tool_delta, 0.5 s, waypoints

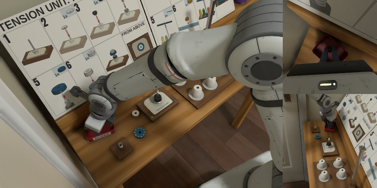R -182 656 365, -30 95 12, 36 0 93, 12. Camera 676, -4 80 60, 100 6 0

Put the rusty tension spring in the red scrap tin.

R499500502500500500516
